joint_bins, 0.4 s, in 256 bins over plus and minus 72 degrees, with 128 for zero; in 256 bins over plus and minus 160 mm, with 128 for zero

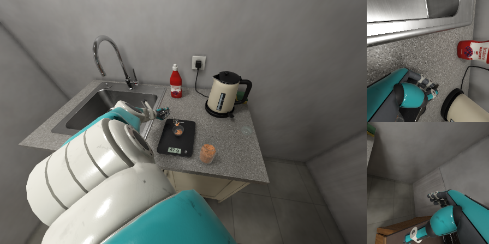R joints 93 57 -52 104 -108 103 -138, 359 -211 417, 0 0 -100, 100 -7 0, 63, tips 10 -8 81, 14 69 82, 3 70 83, -8 70 80, -19 69 68. L joints 18 62 -71 29 -137 -36 35, 281 500 86, 100 0 3, -3 -28 96, 0, tips 11 -26 82, 14 -35 83, 3 -33 83, -8 -30 80, -17 -30 72. Torso joints 564. Head 54 49. Camera 67 64 542, 38 52 -76, 80 -59 0

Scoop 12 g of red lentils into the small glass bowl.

128 128 128 128 128 128 128 255 128 128 128 128 128 128 128 128 128 128 128 128 128 128 128 94 137 174 167 176 143 43 0 128 128 128 128 128 128 128 128 128 128 128 128 128 128 128 128 128 128
